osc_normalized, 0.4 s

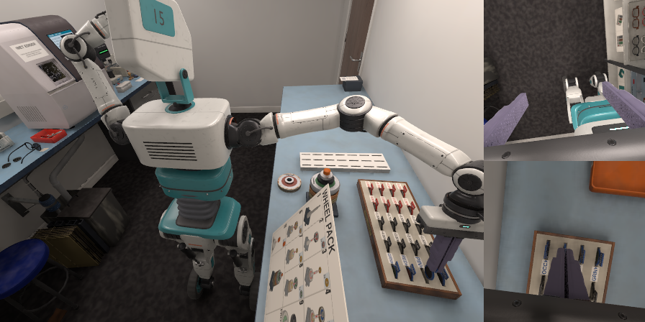R -215 -740 95, -21 0 -98, 1 100 0, 2. L 335 163 433, 0 0 -100, 0 -100 0, 128. Base. Camera -566 -377 700, 75 22 -62, 20 -97 -11

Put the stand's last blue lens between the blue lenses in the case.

[0.004, 0.004, -0.019, 0.000, 0.000, 0.000, 1.00, 0.000, 0.000, 0.000, 0.000, 0.000, 0.000, -1.00, 0.000, 0.000, 0.000]
